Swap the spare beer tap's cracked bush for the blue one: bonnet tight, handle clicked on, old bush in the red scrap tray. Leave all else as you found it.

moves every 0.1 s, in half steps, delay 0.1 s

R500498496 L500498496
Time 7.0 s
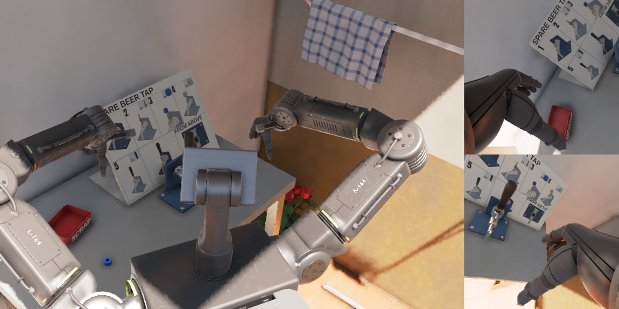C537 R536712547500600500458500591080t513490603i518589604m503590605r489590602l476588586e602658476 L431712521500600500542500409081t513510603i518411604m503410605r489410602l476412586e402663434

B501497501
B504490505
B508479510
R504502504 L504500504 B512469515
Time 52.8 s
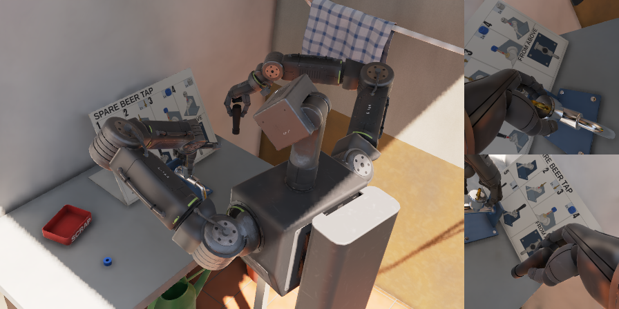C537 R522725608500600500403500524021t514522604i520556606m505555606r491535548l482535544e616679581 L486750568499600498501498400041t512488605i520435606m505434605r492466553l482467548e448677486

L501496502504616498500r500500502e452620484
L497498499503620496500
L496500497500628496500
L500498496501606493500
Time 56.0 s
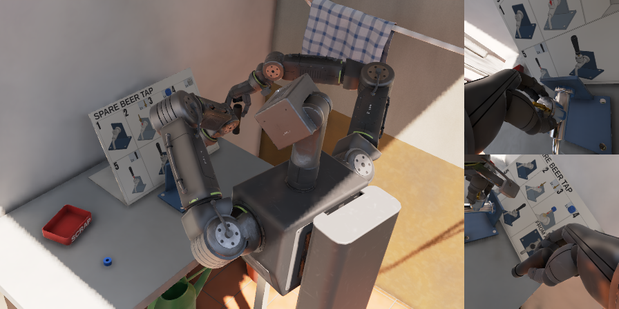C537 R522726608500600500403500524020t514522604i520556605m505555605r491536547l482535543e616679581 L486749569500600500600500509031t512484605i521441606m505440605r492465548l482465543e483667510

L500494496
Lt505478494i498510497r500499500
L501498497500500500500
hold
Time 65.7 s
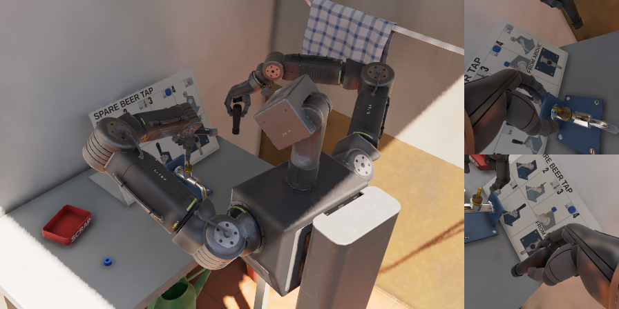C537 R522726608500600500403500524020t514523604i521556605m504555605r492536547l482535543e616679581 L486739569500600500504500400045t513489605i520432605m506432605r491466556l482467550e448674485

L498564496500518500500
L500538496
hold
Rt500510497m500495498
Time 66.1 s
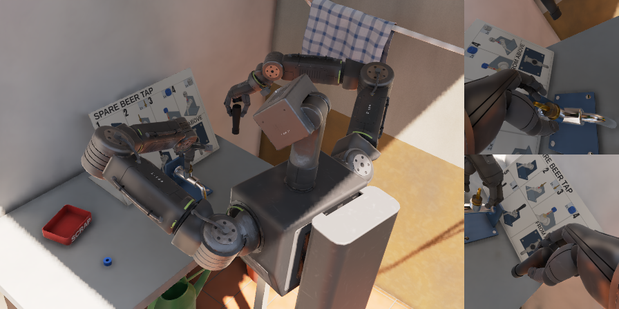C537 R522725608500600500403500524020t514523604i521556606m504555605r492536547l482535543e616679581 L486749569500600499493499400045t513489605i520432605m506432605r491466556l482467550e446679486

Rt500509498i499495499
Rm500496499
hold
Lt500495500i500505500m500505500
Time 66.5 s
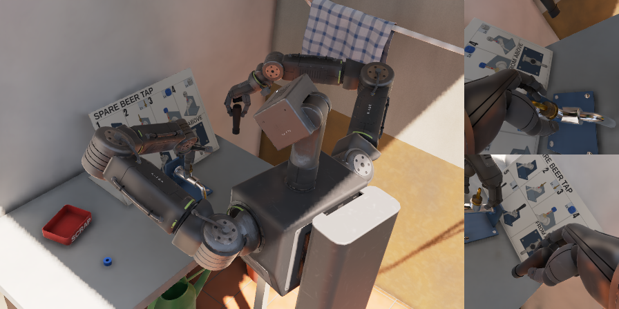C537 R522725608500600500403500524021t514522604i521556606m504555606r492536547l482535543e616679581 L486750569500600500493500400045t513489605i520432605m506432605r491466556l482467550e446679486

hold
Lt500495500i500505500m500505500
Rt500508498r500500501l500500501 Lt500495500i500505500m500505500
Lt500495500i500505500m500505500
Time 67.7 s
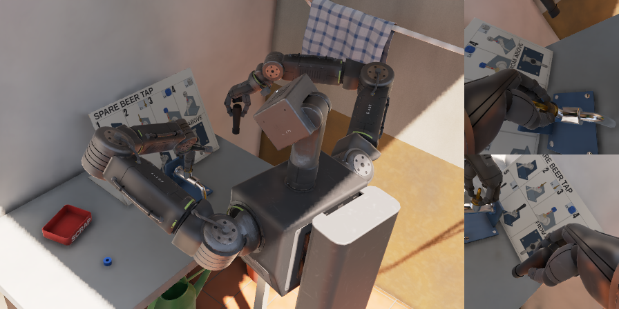C537 R522725608500600500403500524020t513522604i520556605m504555605r492536548l482535544e616679581 L486750569500600500493500400017t513477605i521447606m506448606r491466556l482467550e446679486

Lt501488497i499504499l500500498
Rr500501499 L501488497i499505498m499504498r500500497
L501470497i499506498m499505498l501500498
L501450497502496499500r500500498l501500498
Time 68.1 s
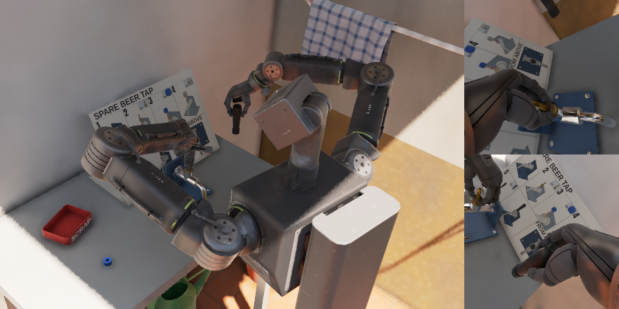C537 R522725608500600500403500524020t514522604i520556605m504555605r492536547l482535543e616679581 L486749569500600500493500400015t513475605i520447605m505448605r491466553l482467548e446678486

L500438496502490499500r500500498
L493426495500482500500e510458484
L479410495500476500500r500500498l500500498e512452479
L453414490500472500500e504460467
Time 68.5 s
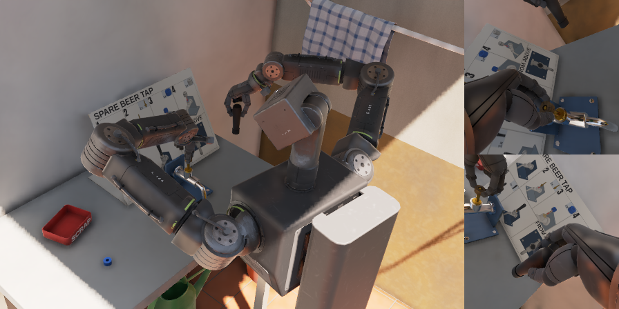C537 R522725608500600500403500524020t514522604i520556605m504555605r492537547l482535543e616679581 L486738569500600500500500400015t513475605i520447605m505448605r491466551l483467546e448672483

L417438486500472500500e488480454
L389476480500472500500r500499498l500499499e476502452
L372512477500472500500e469520455
L371536475500472500500e467530461
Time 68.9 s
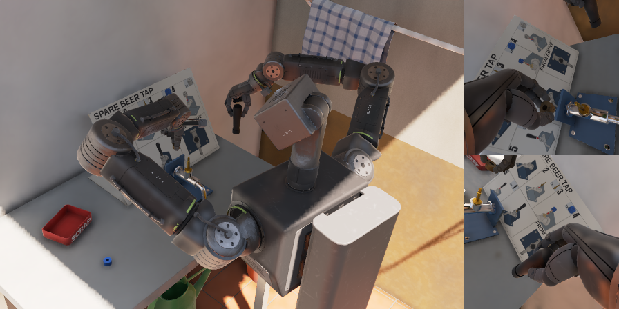C537 R522725608500600500403500524020t514522604i520556605m504555605r492537547l482535543e616679581 L472729567500600500516500401015t513475605i520447605m505448605r492466549l482466544e444670475

L373552470500472500500e468536462
L378558463498472501500r500499499l500499499e470536462
Rt500512497i499494499m500495499 L383558454499472503500e471536456
L387558445501472502500e474534453
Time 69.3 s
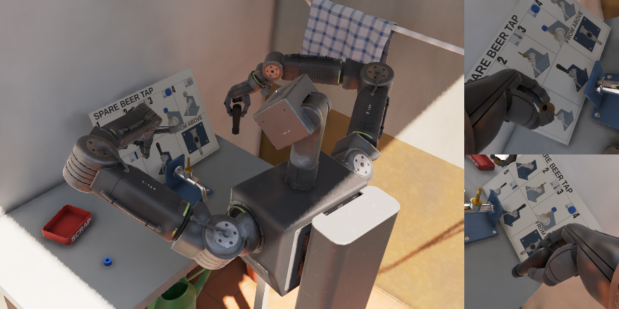C537 R522725608500600500403500524020t514522604i521556605m504555605r492537547l482535543e616679581 L450738562501600500532500405015t513475605i520447605m505448605r492465548l482465543e439676467

L390560437501472502500e474538448
Rt500510498i499495499m501495498 L393558433500470500500e472552445
Rt501509498m501496498 L397558429500470500500e474556439
Rt500507499i499496499m501497499r500499501 L397558424500470500500
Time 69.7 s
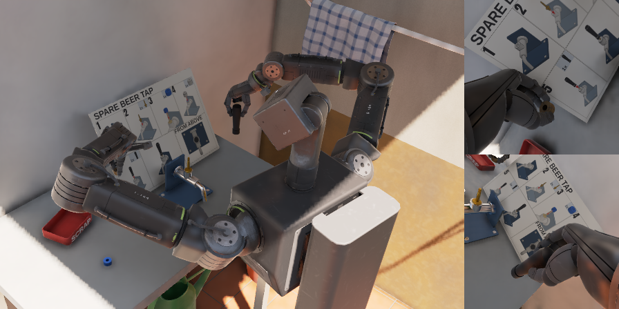C537 R522725607500600500403500524020t513522604i521556606m504555606r492537547l482535543e616679581 L431748552501600500547500412015t513475605i520447605m505448605r492465547l482465543e434684457

Rt500506499l500500501 L400558421499472503500e482558437
Ri499497499m500497499r500499502l500499502 L403556419499474503500
Rt500506499 L408554419499474503500
Rt500505499m500498499r500499502l500499502 L417548423500480500500
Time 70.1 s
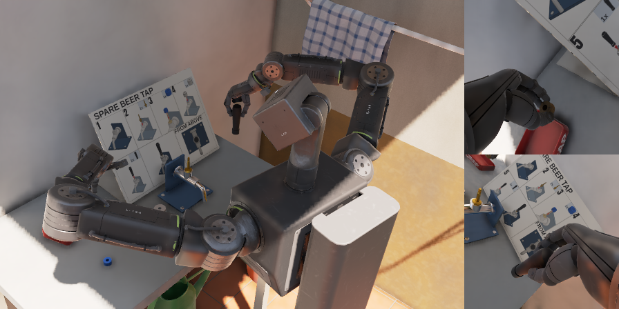C537 R522725607500600500403500524021t513522605i520556606m505556606r492535549l482534544e616679581 L414758539500600500561500421015t513475605i520447605m505448605r492465547l482465543e432693446

L430542432500488500500
Rt501506499m500497499 L450530449
Rt501507498i500496499 L474518471
Rm500496499 L489506487
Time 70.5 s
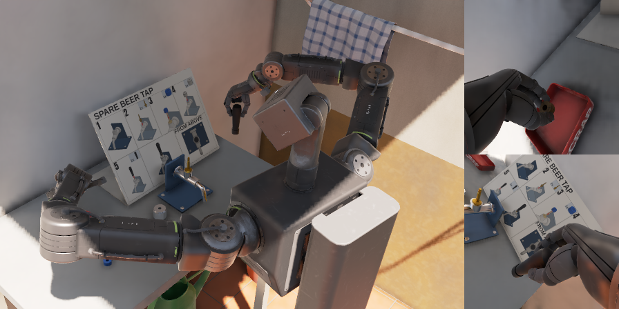C537 R522725607500600500403500524022t513522605i520556606m505556606r492534550l482534546e616679581 L403765529500600500567500425015t513475605i520447605m505448605r492465547l482465543e432697440

hold
Rt501510498i499495499m500495498r500501499l500501499 L502498499
Rt501512497i499494498r500501498
Rm500494498l501501498
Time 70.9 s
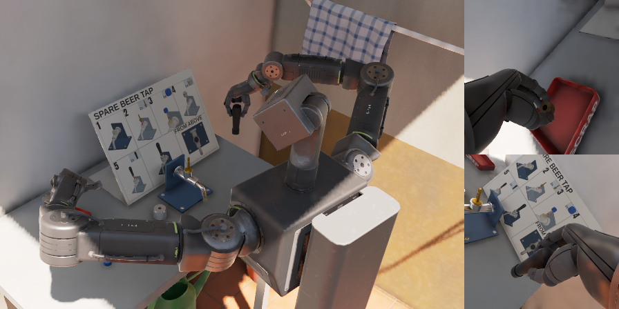C537 R522725607500600500403500524021t513522604i521556606m505555605r492535550l482534545e616679581 L402765528500600500567500425015t513475605i520447605m505448605r492465547l482465543e432697440

Rm500495498r500501498
hold
Rt501513497m500494498l500500499 L503498501
hold
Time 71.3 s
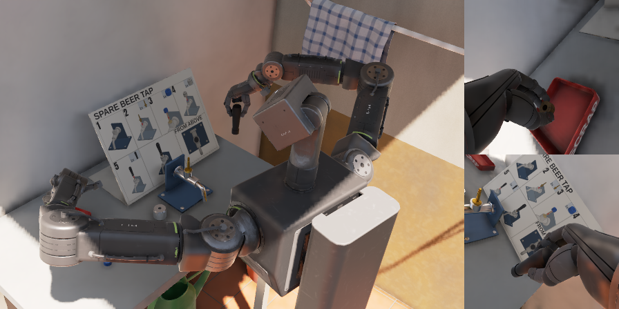C537 R522725607500600500403500524020t513522604i521556605m505555605r492536548l482535543e616679581 L402765528500600500567500425015t513475605i520447605m505448605r492465547l482465543e432697440

hold
Rt501512497
L504498498
Rt501511497m500495498
Rt501510497 L502502499
Ri499495499 L501524502m500503499r500499499
L500548504e497510526
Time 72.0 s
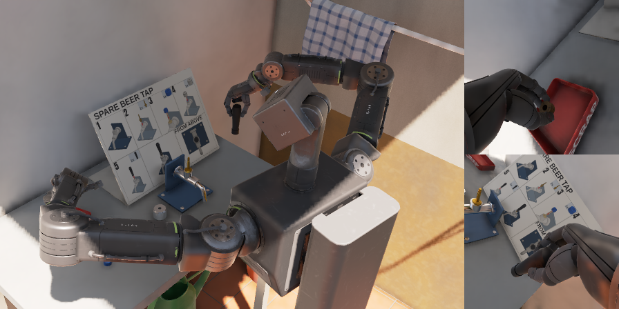C537 R522725607500600500403500524020t514522604i521556605m505555605r492536547l482535543e616679581 L402765528500600500567500425015t513475605i520447605m505448605r492464547l482465543e431697440

Rt501512497i499494499 L502560504e496518529
Rm500494498 L501552502e497520521
Rt501513497 L502534499e498520510
Rt501512497 Le499514503
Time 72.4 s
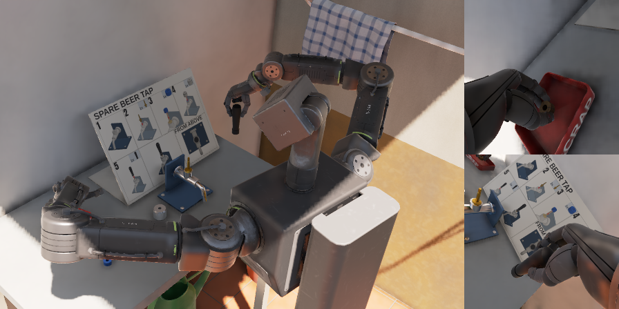C537 R522725608500600500403500524020t514523604i521556606m505555605r492536547l482535543e616679581 L402775529500600500567500425015t513475605i520447605m505448605r492464547l482465543e431700444

hold
Rt501511497m500495498
Rt501510497
Rt501509498i499495499
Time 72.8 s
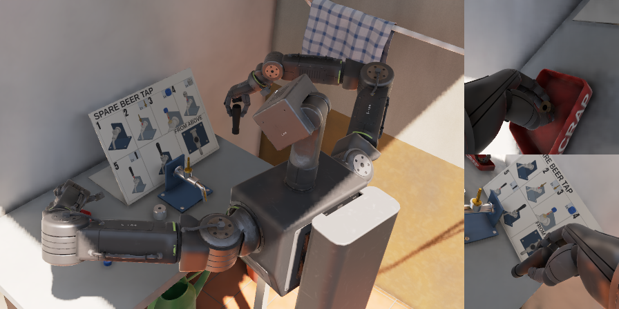C537 R522725607500600500403500524020t514523604i521556606m505555605r492536547l482535543e616679581 L402776529500600500567500425015t513475605i520447605m505448605r492464547l482465543e431701443

Lt500495499i499503499m500502499
Rt501510498 L501500497t500501500i500501500m500501500
Li500499500m500499500
L502498499t500501500i500498500m500498500
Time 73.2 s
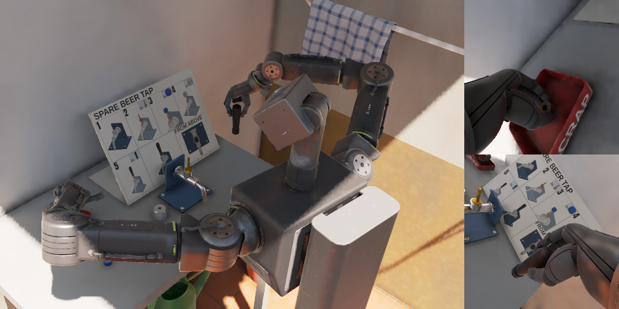C537 R522725607500600500403500524020t514522604i521556606m504555605r492536547l482535543e616679581 L402776529500600500567500425017t513477605i520447606m505448605r492464547l482465543e431701443

L502482499t500501500i500497500m500497500
Rt500509498m500496499 L502458499t500502500i500497500m500497500
L506430495t500507500i500492500m500492500r500501503l500501503
Rt500508498m500497499l500500501 L515406486
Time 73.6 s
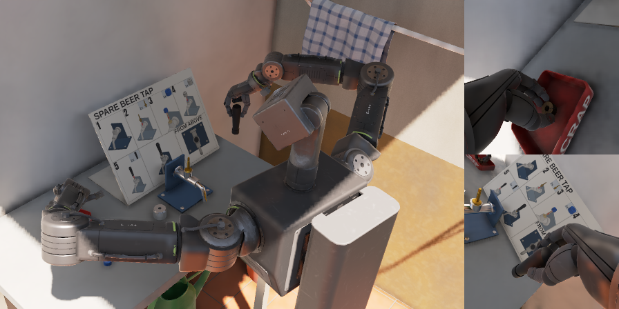C537 R522725607500600500403500524020t514522605i521556606m504555605r492536547l482535543e616679581 L402772529500600500567500426022t512478605i520443606m505444605r492464547l482465543e431699442

Ri499496499r499500501 L532404470i500496500r500502506l501502505
Rt500507498 L554418451r500500503l500500503e512480431
Rr500499501 L573446432r500499503l500500502e517490422
L586474421r500500502l500500501
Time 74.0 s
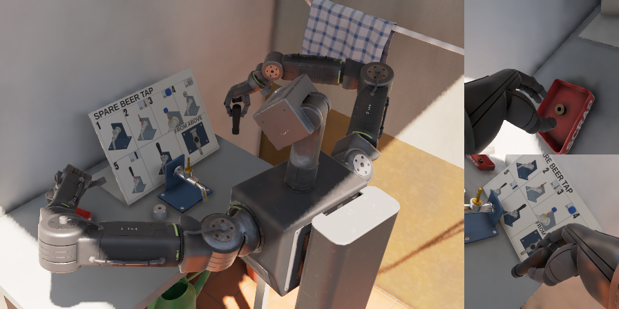C537 R522725607500600500403500524021t514522604i521556606m504555605r491536548l482535544e616679581 L408758524500600500567501426034t512484605i520438606m505438605r492465552l482466548e433696431

Rt501510498i498495499m500496499 L592498416l500500501
Rt501512497i498494498m500495498r500500499 L594516415
Rr500501499l500500499 L591526418r500501501l500500501
Ri499493498 L587530423r500501501l501501501
